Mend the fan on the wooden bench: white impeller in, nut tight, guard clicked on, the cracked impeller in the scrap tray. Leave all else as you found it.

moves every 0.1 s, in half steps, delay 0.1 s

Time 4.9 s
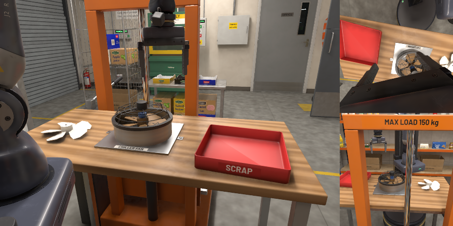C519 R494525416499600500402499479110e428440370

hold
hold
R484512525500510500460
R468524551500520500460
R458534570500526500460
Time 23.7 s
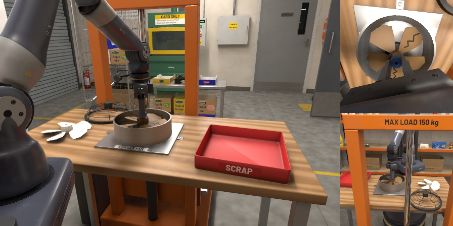C519 R471569454500600501467499594030e438453401

R498498499498394499500
R500498498498392499500
R500498498497394497500
R500496498499392496500
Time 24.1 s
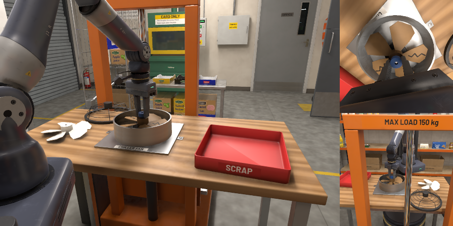C519 R471569454499600501410499543030e438453401

R500496498499392496500
R500496498499392496500
R500496498499392496500
R500496498499394496500
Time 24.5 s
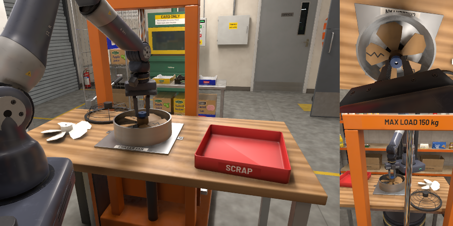C519 R471569454499600500407499464030e438453401

R500496498499394496500
R500496498501390496500
R500496498501394496500
R500496498501392496500
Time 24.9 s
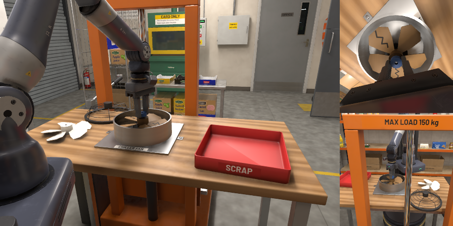C519 R471569454499600500460499408030e438453401

R500496498501392498500
R500496500501392498500
R500494500500394498500
R500494500500402498500
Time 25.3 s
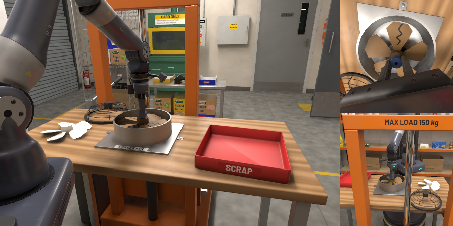C519 R471569454500600500538500408030e438453401

R500494500501438498500
R500494500501476498500
hold
hold
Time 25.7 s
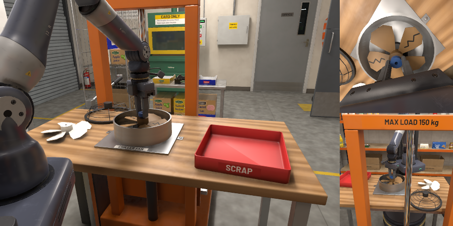C519 R471569454500600500570500428030e438453401

R500494500501500498511
hold
R500498498
hold
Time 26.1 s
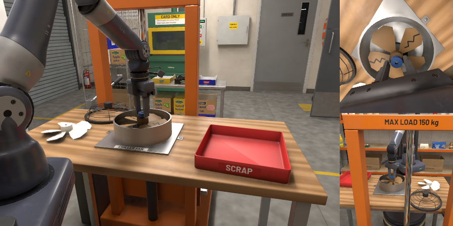C519 R471568454500600500570500428041e437453400

R500500498500524500500
R500500498500566502500
R500500498500594502500
R500502498500602500500
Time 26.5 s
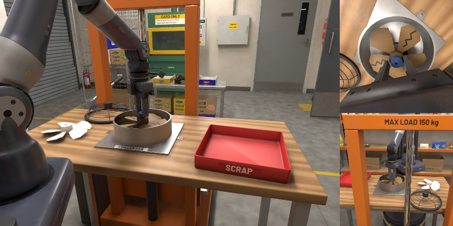C519 R471569454500600500535500406041e437453401

R500502498500604500500
R500500498502604500500
R500500500502606500500
R500500500500606502500
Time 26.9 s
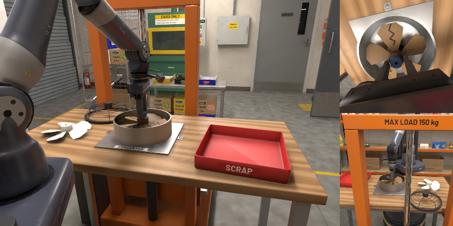C519 R471569454501600500468501405041e437453401

R500500498500604502500
R500500498502604500500
R498500499502606500500
R500498500500604502500
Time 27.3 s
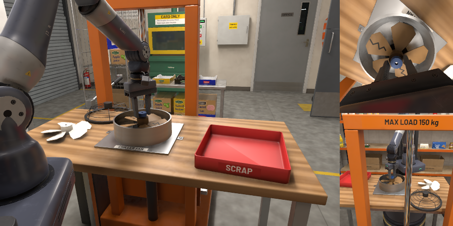C519 R471569454501600500410501456041e437453401

R500498500500606502500
R500500498500606500500
R500500498502604500500
R500498500502604500500
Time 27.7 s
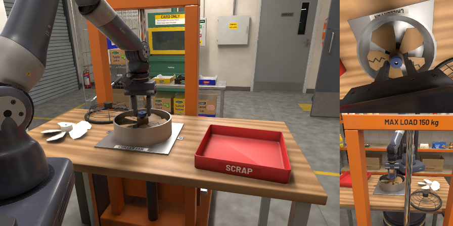C519 R471569454501600500405501532041e437453401

R500498498502606501500
R500500498500606502500
R500500498500606502500
R500498500502604500500
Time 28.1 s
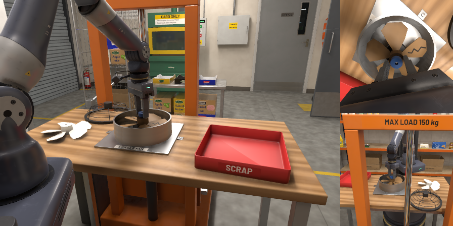C519 R471569454500600500456500590041e438453401

R500498500502606500500
R498500499500604502500
R500500498500604502500
R500498500502604500500
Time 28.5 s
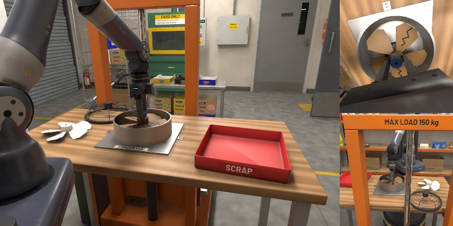C519 R471569454500600500532500595041e438453401

R500498500502582500500
R500500498500540500500
R500500498
hold
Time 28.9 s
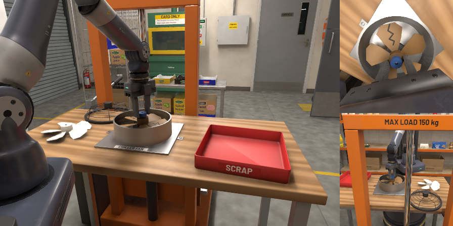C519 R471569454500600500572500569041e438453401

hold
R500498500500500500460
hold
R500500498
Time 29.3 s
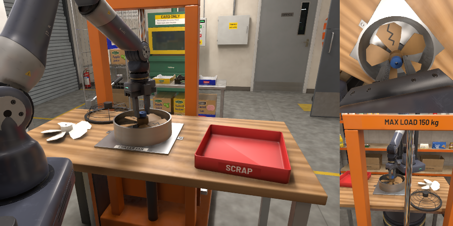C519 R471569454500600500572500569031e438453401

hold
hold
hold
R500500498500476500500
R500500498500434500500
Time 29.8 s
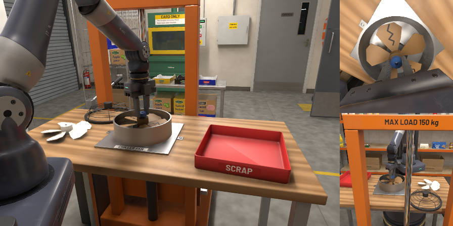C519 R471569454500600500567500574030e438453401

R500500500500406500500
R500500500500398498500
R500498500500394498500
R500498500500392498500
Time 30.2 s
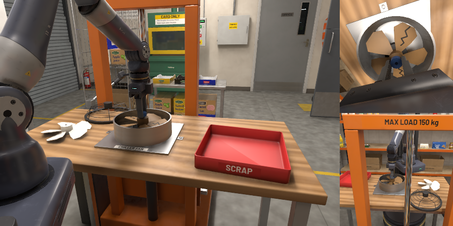C519 R471569454500600500490500600030e438453401

R500498500500394498500
R500498500500394498500
R500498500500396498500
R500498500500394498500
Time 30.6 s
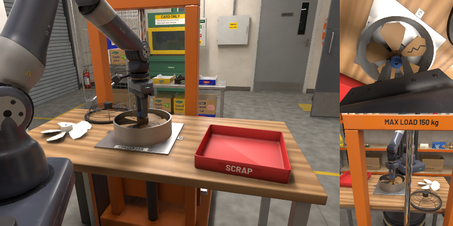C519 R471569454499600501422499563030e438453401

R500498500499394496500
R500498500499396496500
R500498500499396496500
R500498500499394496500
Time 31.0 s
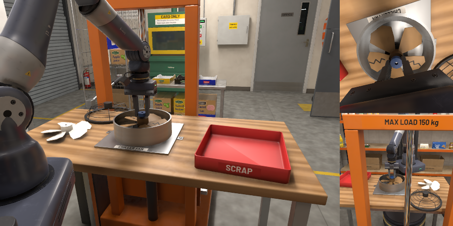C519 R471569454499600500400499490030e438453401

R500498500499396496500
R498496500499394496500
R498496500499394496500
R498496500501394496500
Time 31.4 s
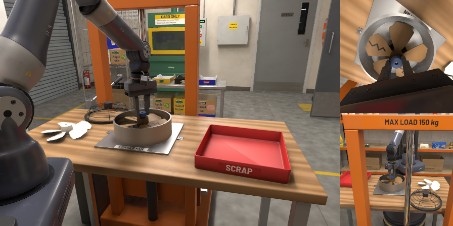C519 R471569454499600500430499429030e438453401

R498496500501396498500
R498496500501396498500
R498496500501394498500
R498496500501394498500
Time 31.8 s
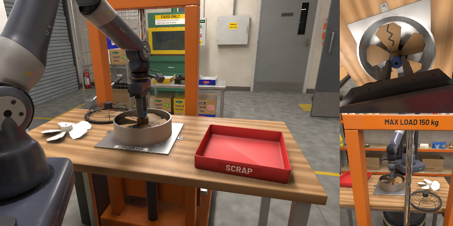C519 R471569454500600500500500400030e438453401

R498496500501396498500
R498496500501394498500
R498496499501416498500
R498496499501460498500
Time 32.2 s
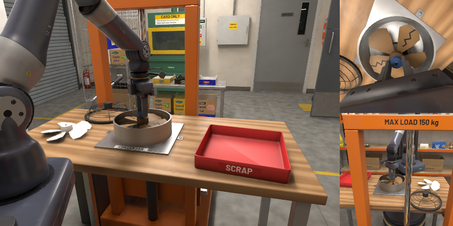C519 R471569454500600500566500425030e438453401

hold
hold
R498496499500500500511
hold
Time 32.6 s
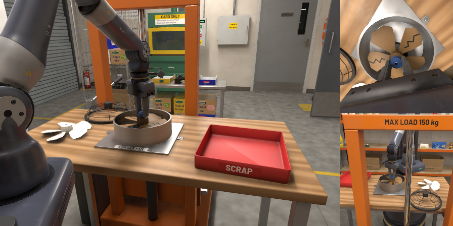C519 R471569454500600500570500428031e438453401

hold
hold
R500500500500508500500
R500500500500544500500
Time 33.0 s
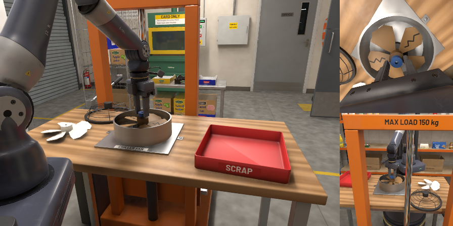C519 R471568454500600500565500424041e437453401

R500500498502582500500
R500500498502602500500
R500500498500606500500
R500500500500606500500
